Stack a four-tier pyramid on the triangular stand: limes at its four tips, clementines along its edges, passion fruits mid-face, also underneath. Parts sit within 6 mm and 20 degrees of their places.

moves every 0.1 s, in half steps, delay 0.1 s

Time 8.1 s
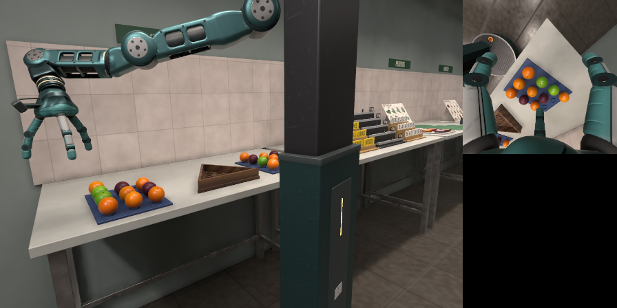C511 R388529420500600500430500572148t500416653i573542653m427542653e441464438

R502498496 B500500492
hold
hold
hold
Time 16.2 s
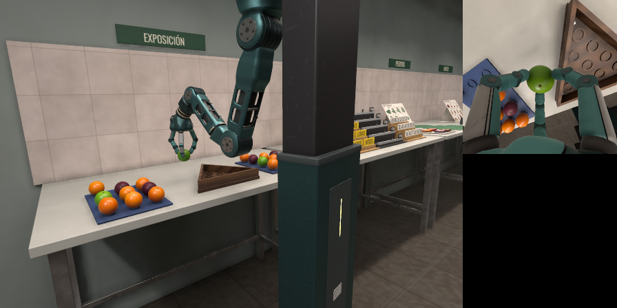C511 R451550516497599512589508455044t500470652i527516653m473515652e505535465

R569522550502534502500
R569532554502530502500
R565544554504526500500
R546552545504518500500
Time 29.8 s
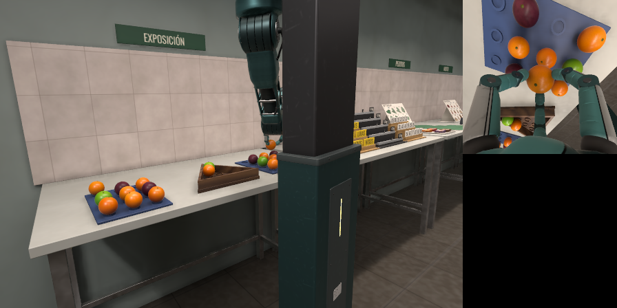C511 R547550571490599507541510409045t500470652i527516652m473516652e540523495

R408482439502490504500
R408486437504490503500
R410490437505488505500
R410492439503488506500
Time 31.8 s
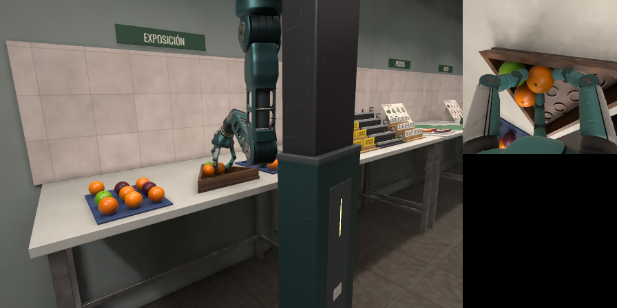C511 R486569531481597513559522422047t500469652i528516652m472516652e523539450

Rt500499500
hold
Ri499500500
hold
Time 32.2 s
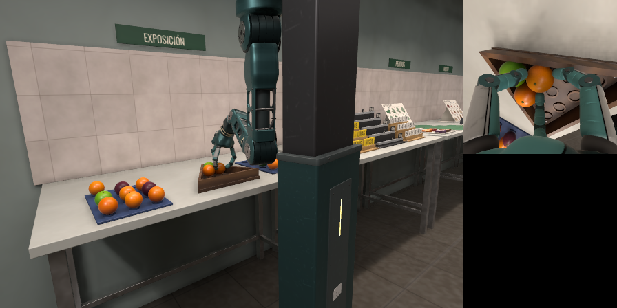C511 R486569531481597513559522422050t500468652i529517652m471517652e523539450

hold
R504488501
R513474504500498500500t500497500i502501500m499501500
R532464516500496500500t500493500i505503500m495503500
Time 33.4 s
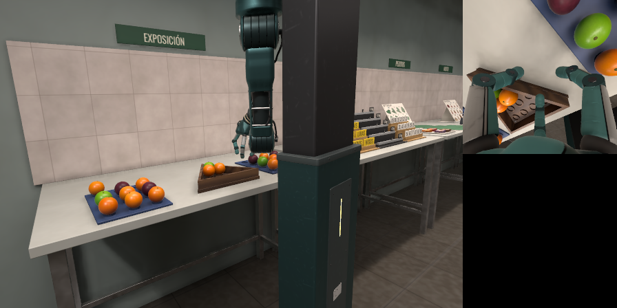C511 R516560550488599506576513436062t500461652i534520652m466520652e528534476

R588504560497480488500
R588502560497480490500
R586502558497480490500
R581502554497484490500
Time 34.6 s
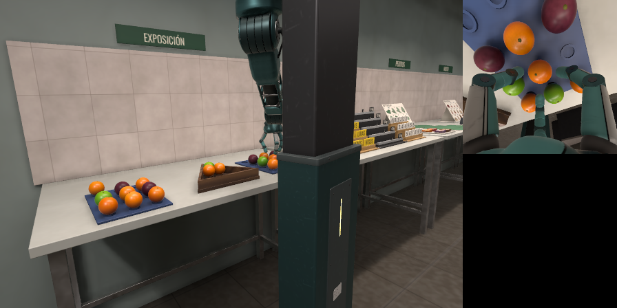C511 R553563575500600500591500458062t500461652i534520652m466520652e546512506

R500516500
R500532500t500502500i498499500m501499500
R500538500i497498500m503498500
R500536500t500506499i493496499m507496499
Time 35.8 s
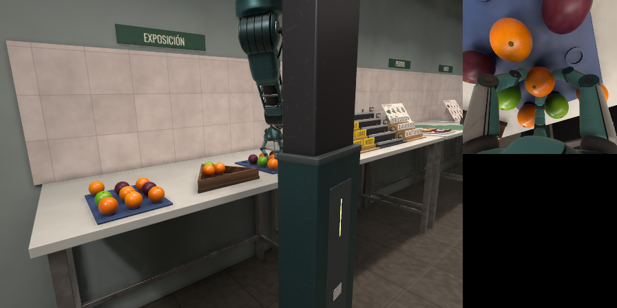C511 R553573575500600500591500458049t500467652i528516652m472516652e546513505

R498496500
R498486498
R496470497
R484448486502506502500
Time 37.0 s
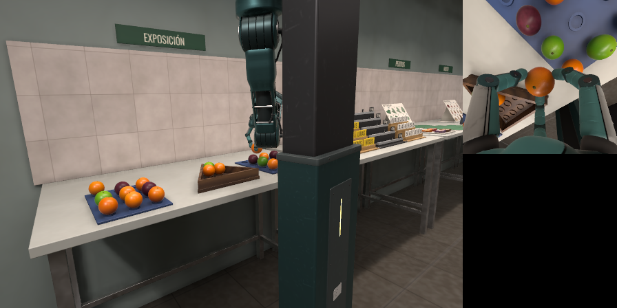C511 R528553551491599510572513432048t500467652i528516652m472516652e533532481

R424498421507526509500
R424506423505528511500
R426514425505528511500
R431530432507524509500
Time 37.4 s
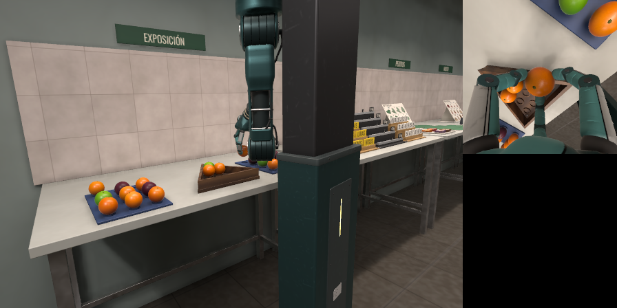C511 R511553534486598517555522420048t500467652i528516652m472516652e525538459

R439544443507520507500
R455556465503514506500
R470560488
R484550502500502502500
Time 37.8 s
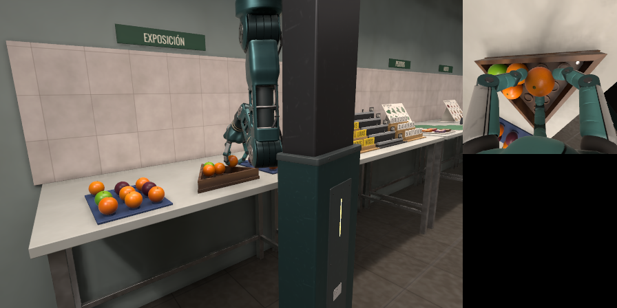C511 R499564524484596523543527414048t500467652i528516652m472516652e525538436

R493532507
R497520506
R498514502t500505498i493497498m508496497
Rt500502499i498499499m503499499
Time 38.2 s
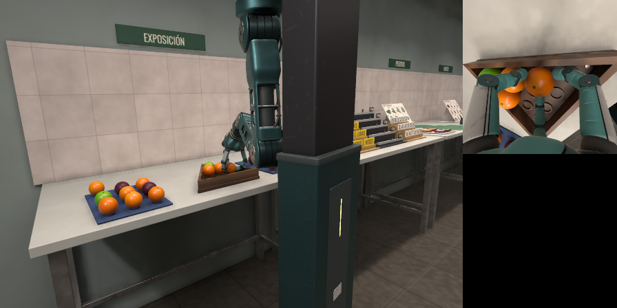C511 R497570525484596523543528414048t500467652i528516652m472516652e526538434

R500502500t500499500i501500500m499500500
Rt500499500i501501500m499501500
Rt500498500i501501500m499501500
hold
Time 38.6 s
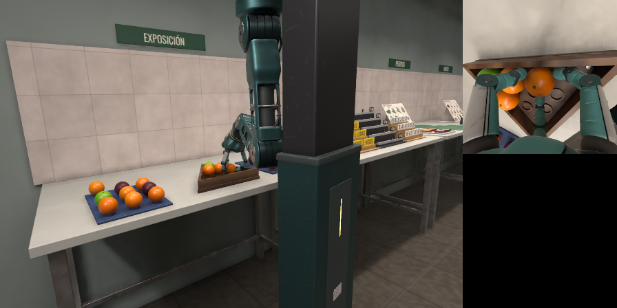C511 R497571525484596523543528414052t500466652i529517652m470517652e526538434

hold
hold
R500486500
R504470500t500499500i502501500m498501500
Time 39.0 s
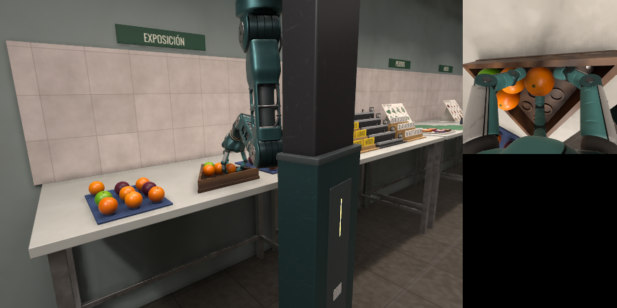C511 R497571525484596523543528414053t500464652i530517652m470517652e526538434

R513450506500500498500
R522436517500498496500t500498500i502501500m498501500
R535440540499496492500i502501500m498501500
R548454563497494490500
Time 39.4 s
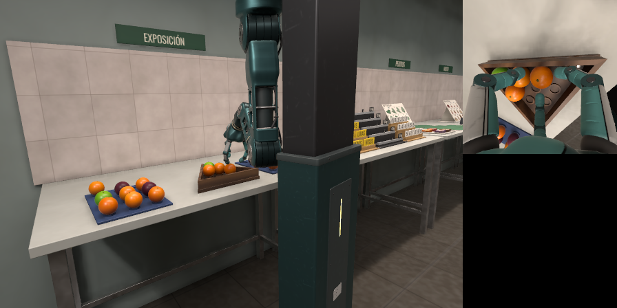C511 R501559527486596523544527414057t500463652i532518652m468519652e525538439

R558472577497494488500t500499501
R563488583498494486500i501500501
R563500583498492486500
R563506583499492488500
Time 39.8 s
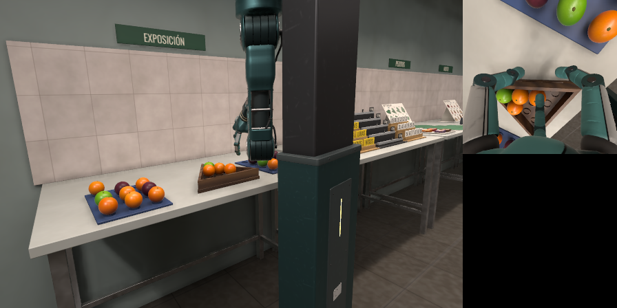C511 R514554544493598521551521416060t500461653i533519652m467519652e524538460

R562510581499494488500
R562512581498494486500
R561512583498494486500
R561512583501494488500
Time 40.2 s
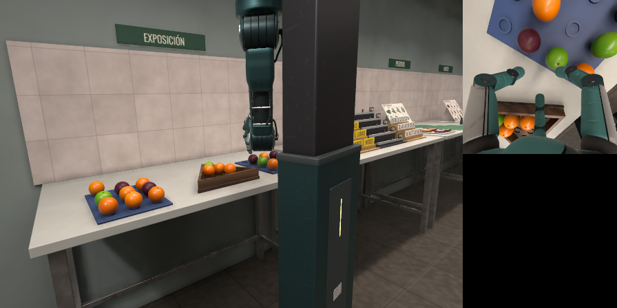C511 R528557562501598518557514419060t500461653i534519653m467519652e528533477

R562512581501494488500
R562512581498494486500
R563510583498492486500
R562508581501492488500
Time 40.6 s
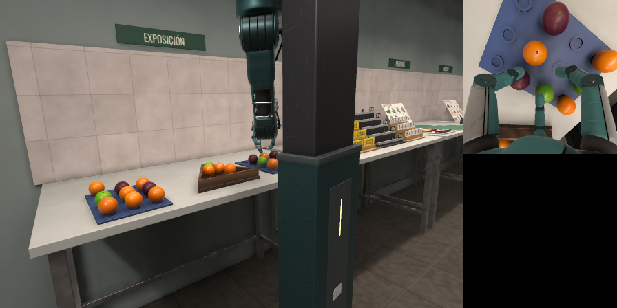C511 R542559581510598517562507422060t500461653i534519653m467519652e533525493

R560504577501496490500
R555500568501498492500
R540500549501498496500
R524502529
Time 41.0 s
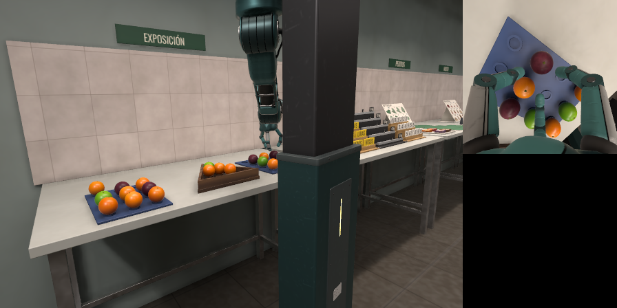C511 R555560596516597516565502424060t500461653i534519653m467519652e539512508

R510502513
hold
hold
R500510500
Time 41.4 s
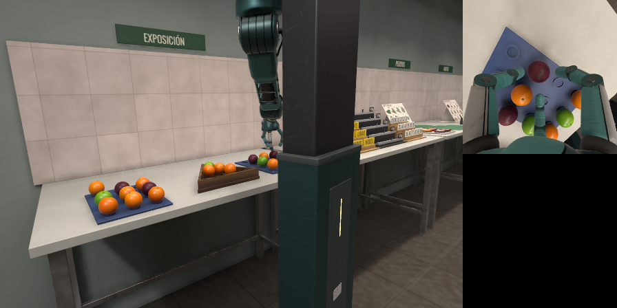C511 R557561599516597517565503424060t500461653i534519653m467519652e541507512

R500522502
R502532504
R502536504t500503500i498499500m502499501
R502532502t500503499i496498499m503498500
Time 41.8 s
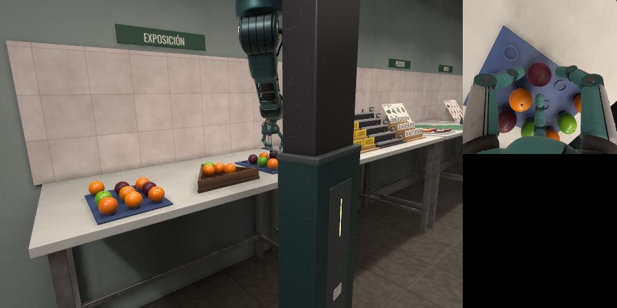C511 R557566600516597517565503424060t500462653i533519653m467519652e541506513

R502524502t500507498i491495497m508496498
R500516502t500504500i496498500m503498500
R500510500t500503501i497498501m503498501
Rt500498501i501501501m499500501
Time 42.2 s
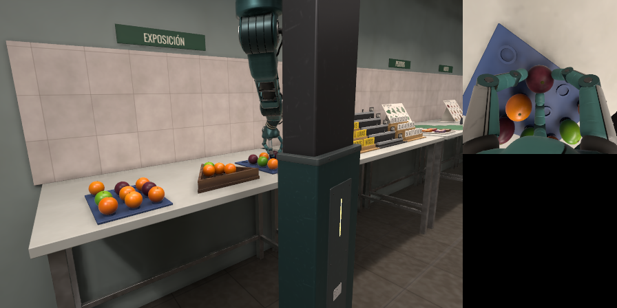C511 R557571600516597517565503424049t500467652i528516652m471517652e542504514

Rt500502499i496498498m505497498
Rt500506498i492495497m509495497
Rt500508497i490494496m510494496
Rt500507498
Ri491495497
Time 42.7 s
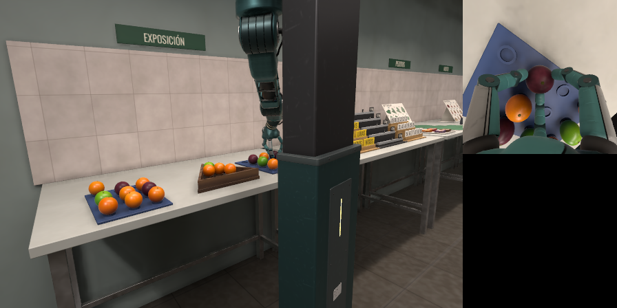C511 R557571600516597517565503424046t500468652i527516651m473516652e542504514

R500498500
R498486500
R496468497
R484448482502496500500
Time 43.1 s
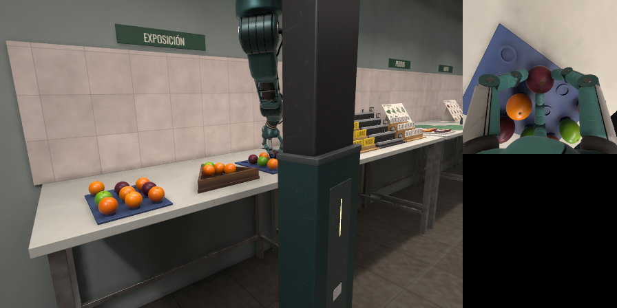C511 R557569600516597517565503424045t500469652i527515651m473516651e542505514

R469436464502490500500
R453438443500484498500
R441446429502476498500
R434458420502472498500
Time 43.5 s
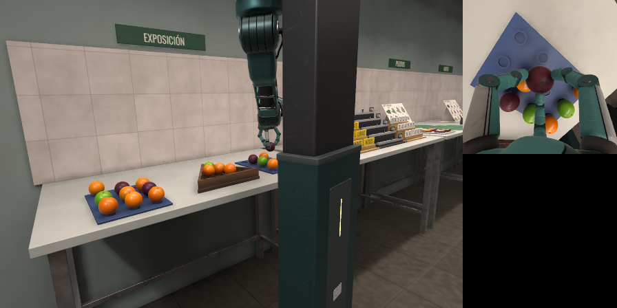C511 R549556591515597520572503430045t500469652i526515651m473516651e538514506

R431466418502470498500
R429472418502468498500
R431478416502468498500
R429482414502468498500
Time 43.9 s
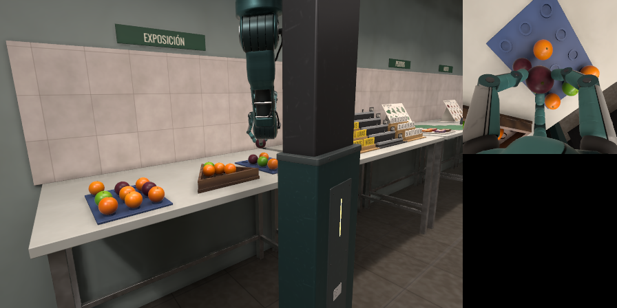C511 R535549573512596526586503449045t500469652i526515651m473516651e533525494

R429484414500468498500
R429488414500468498500
R429492414502468498500
R429496414502468498500
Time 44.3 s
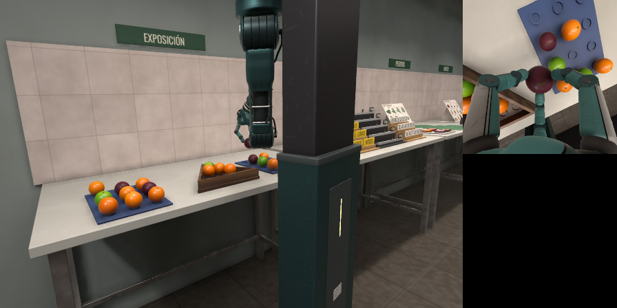C511 R519546554507595530595502470045t500469652i526515651m473516651e527532482

R431500414502468498500
R431504414502468498500
R431508414502468498500
R431518414502470500500
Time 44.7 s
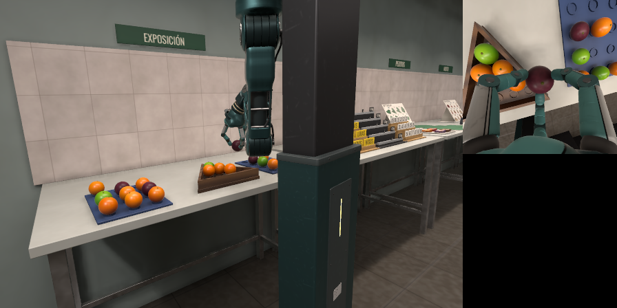C511 R504546535502594534600500494045t500469652i526515651m473516651e523536469

R433528418502470500500
R439544427502472498500
R446558440500478500500
R463568464500486500500
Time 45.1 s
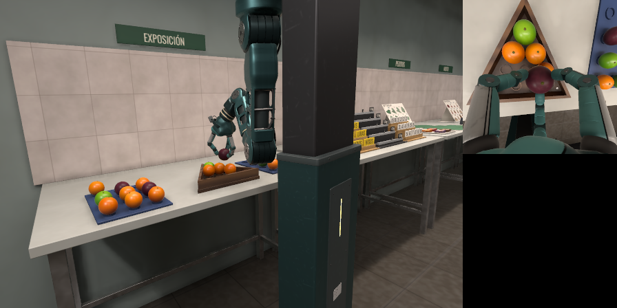C511 R490553518496594535599498515045t500469652i526515651m473516651e523539452

R480570488
R492556501
R497536506
R499522508500498502500
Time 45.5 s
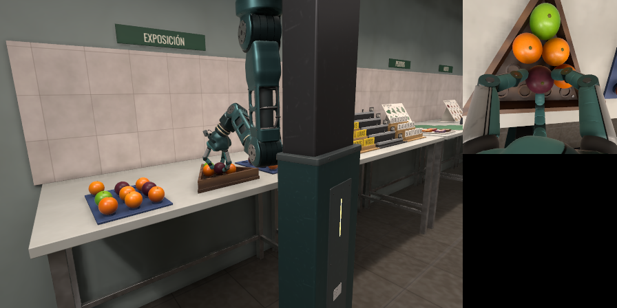C511 R486567515495594535598498519045t500469652i526515651m473516651e526539441

R499514506t500504499i493497498m507496498
R500508502t500502499i497499499m503499499
R500502500t500499500i501500500m499500500
Rt500499500
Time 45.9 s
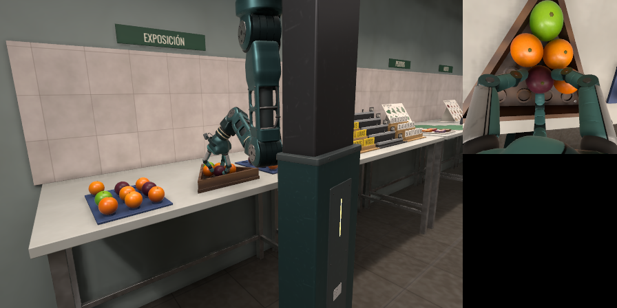C511 R486569516494593535598499520046t500468652i527516651m473516652e526539441

Rt500499500i501501500m499501500
Rt500499500
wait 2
R496488497
R487474492t500498500i502501500m498501500
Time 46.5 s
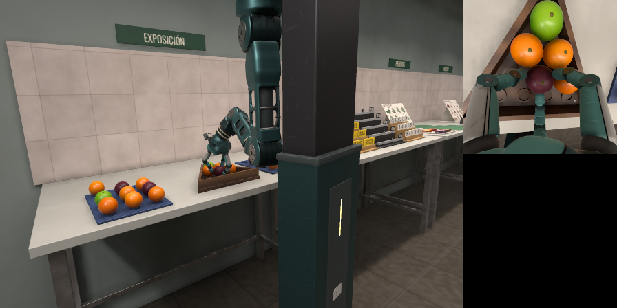C511 R486569516494593535598499520050t500466652i529516652m471517652e526539441

R462466483498500500500t500497500i503502500m497502500
R434464474496502500500t500497500
R414472470492502501500i503501501
R402484470490502503500t500498501m499501501
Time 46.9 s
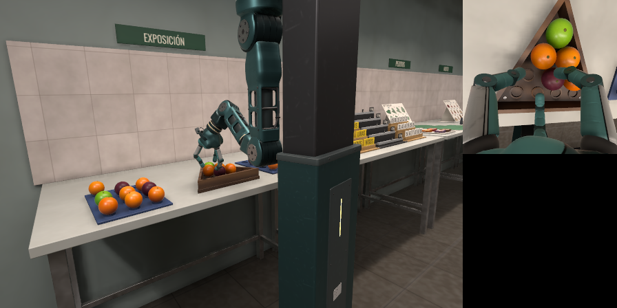C511 R476562512495594533598499519056t500463652i531518652m468518652e525539444

R398492470488502503500
R397496468486500504500
R398498470487500506500
R398500470487502506500
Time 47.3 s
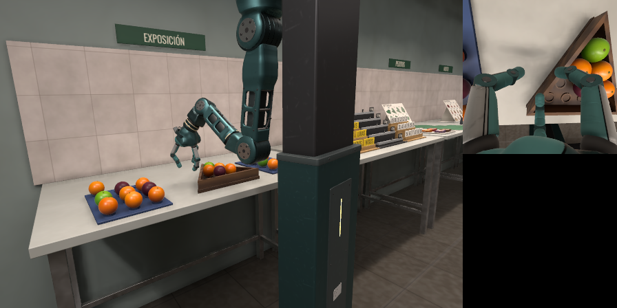C511 R453560505493597525598502518059t500462653i533519653m467519653e517538454

R398500472487502506500
R398500472487502506500
R398502470488502503500
R398502470488502503500
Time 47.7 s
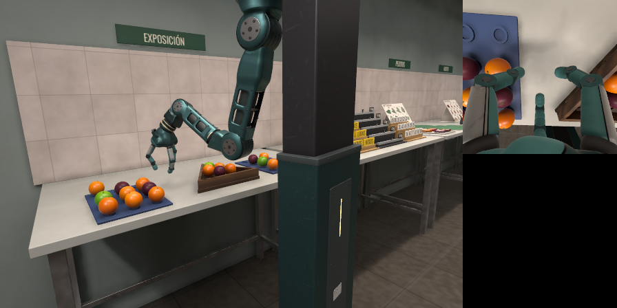C511 R430561498491598515599507515059t500462653i533519653m467519653e504536460

R398500472489502505500
R398500472487502506500
R400500470487500506500
R398500470487500506500
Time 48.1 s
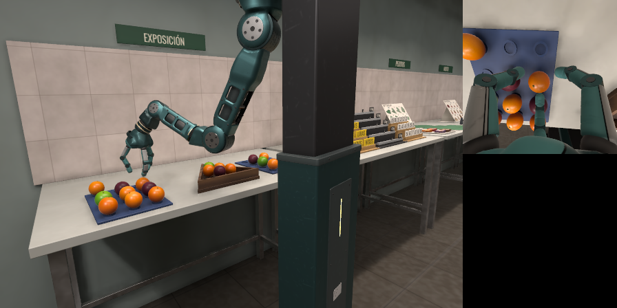C511 R408561491489599506599510513059t500462653i533519653m467519653e489530464

R398500472489502505500
R400500472489502505500
R404500474490502503500
R414502476494502503500
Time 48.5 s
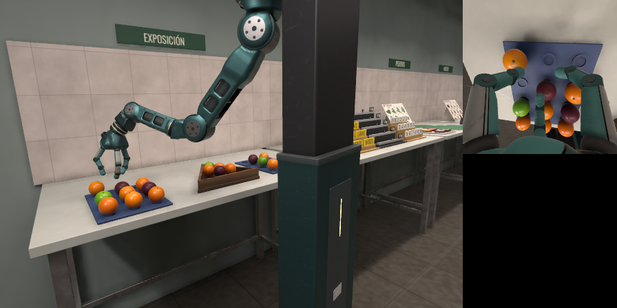C511 R385561484487599497598514511059t500462653i533519653m467519653e474520466

R437504482
R462506489
R484504498
hold
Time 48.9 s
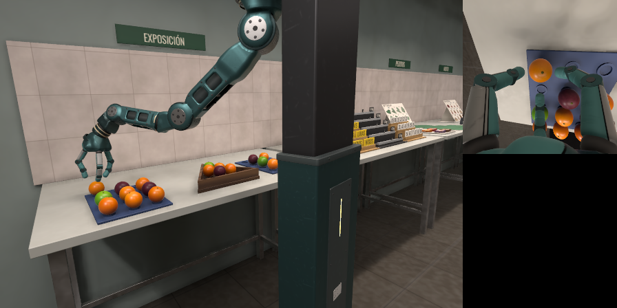C511 R373562480486599495598514510059t500462653i533519653m467519653e462510466

R502500502
hold
R500504500
R498516500
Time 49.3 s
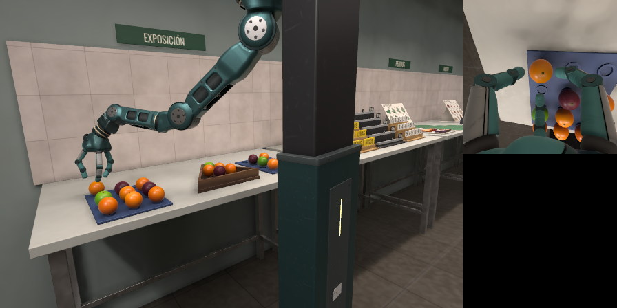C511 R373562480485599496598515510059t500462653i533519653m467519653e462510466

R498528500t500503500i498499500m502499500
R498532500t500504499i495497499m505497499
R498532500t500502500i498499500m502499500
R498524500t500505500i496498500m504497500
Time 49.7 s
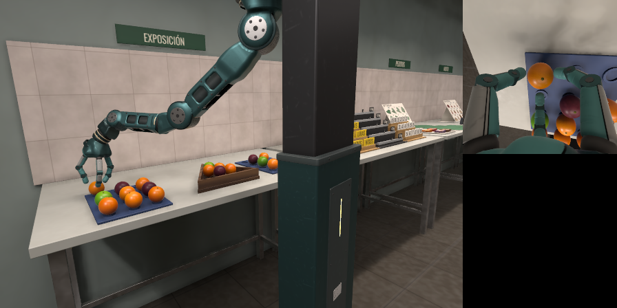C511 R373568481486599496598515510053t500465652i530517652m470517652e462510466

R500514498i496498500m504498500
R500506500t500505500m504497500
Rt500501500i499500500m501499500
Rt500504499i495497499m505497499
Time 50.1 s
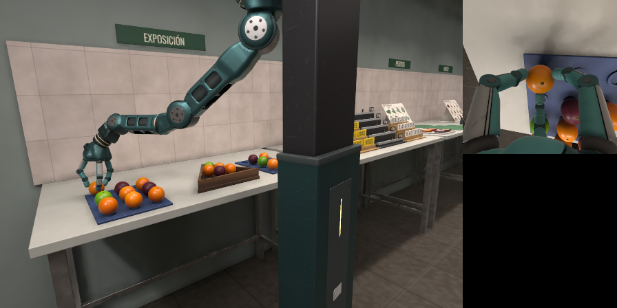C511 R372570480485599496598515510048t500468653i528516652m472516653e461509466

Rt500507497i491495497m509495496
Rt500509497i488493496m512493495
Ri489494496
R502500500
R508490503
R519478506
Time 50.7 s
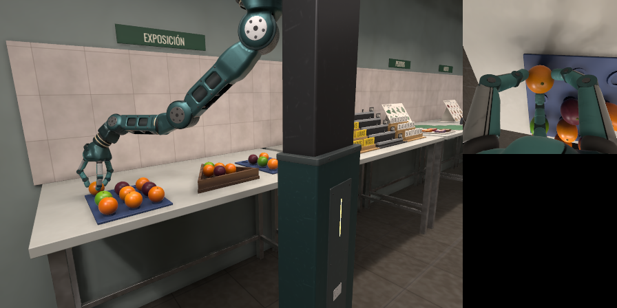C511 R372571480485599496598515510045t500470652i527515652m473516652e461509466

R544464513
R571456519502498502500
R592456525508498501500
R600458526510498499500
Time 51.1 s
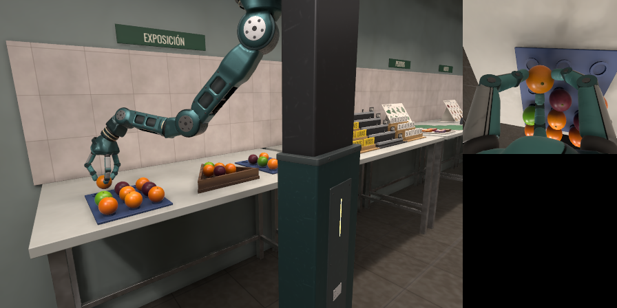C511 R382564483485599496598516511045t500470652i527515652m473516652e470518466

R600464526510498499500
R600468526510498499500
R604472525512498499500
R604472527512498499500
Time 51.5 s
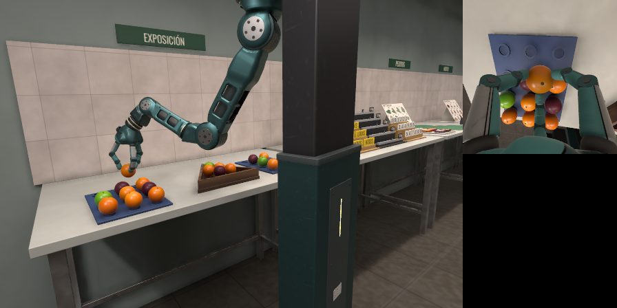C511 R403556489484599504598515513045t500470652i527515652m473516652e485528465

R604474527512498499500
R606478527512498499500
R606482527510498499500
R606486527510498499500
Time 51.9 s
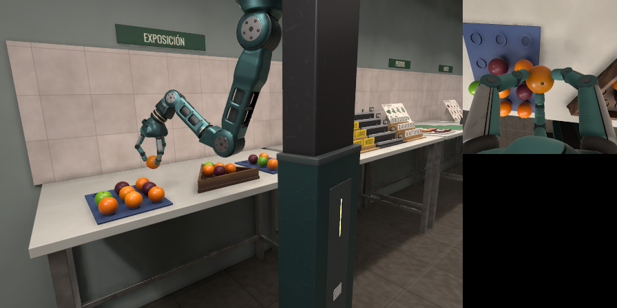C511 R426550495484598513598514516045t500470652i527515652m473516652e499534462

R606490527512498501500
R608496527512498501500
R606506527512498499500
R604516527512498499500
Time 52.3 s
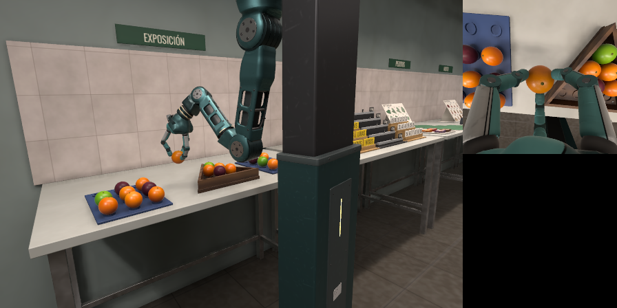C511 R450548501482596520597514518045t500470652i527515652m473516652e513538457

R596536524510498499500
R583554522508498499500
R559566519
R532566514504500498500
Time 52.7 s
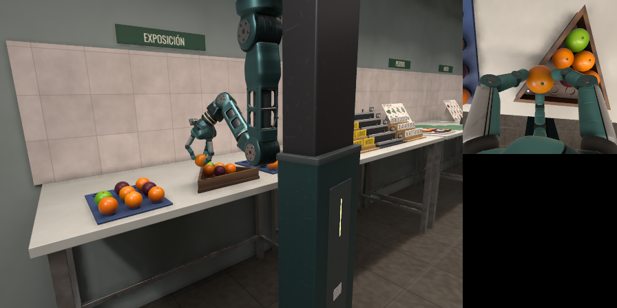C511 R471555506482594527597513521045t500470652i527515652m473516652e525539445

R511554509
R503536506
R500522504
R500514504t500506498i492496497m508495497
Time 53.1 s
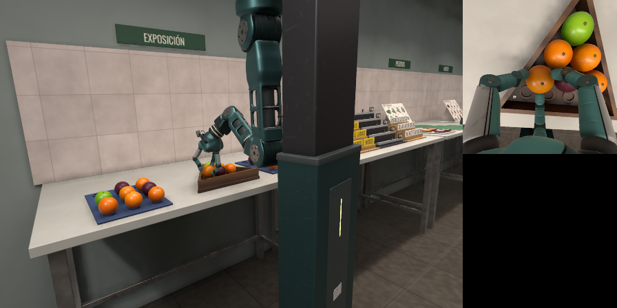C511 R475567509483594529597511521045t500470652i527515652m473516652e527538440

Rt500502499i497499499m503498499
R500502500t500499500i501500500m499500500
Rt500499500i501501500m499501500
Rt500498500i501501500m499501500
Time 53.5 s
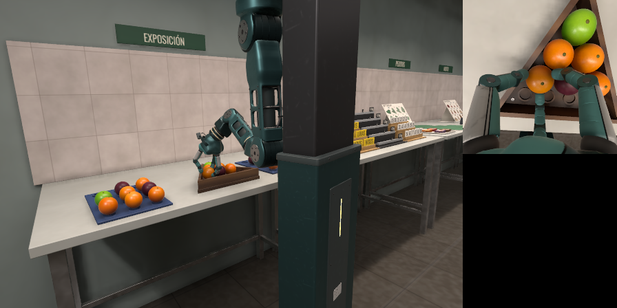C511 R475569509483594529597511521047t500469652i528516652m472516652e527538439

Rt500497500i502501500m499501500
R500502500500500500500
hold
Rt500498501
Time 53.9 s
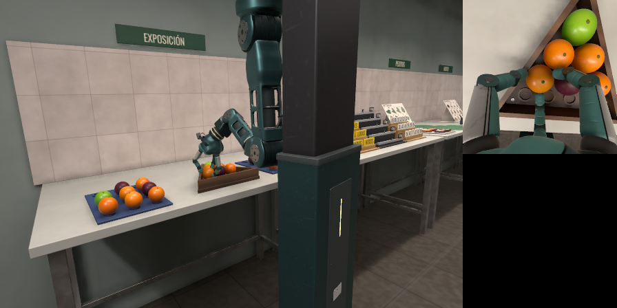C511 R475569509482594529597512521051t500467652i530517652m470517652e527538439

hold
Rt500498501
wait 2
R495488495
R486474488t500495501i502501500m498501500
R464462472498498500500t500496500i503502500m497502500
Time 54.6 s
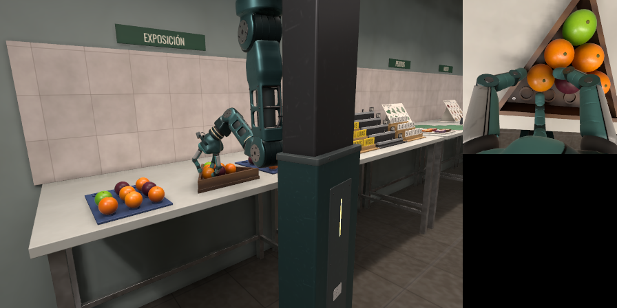C511 R474567508483594529597512521052t500465652i530517652m470517652e527538439

R440460455496494499500
R420470443494490497500
R411482436494488497500
R410490437492486497500
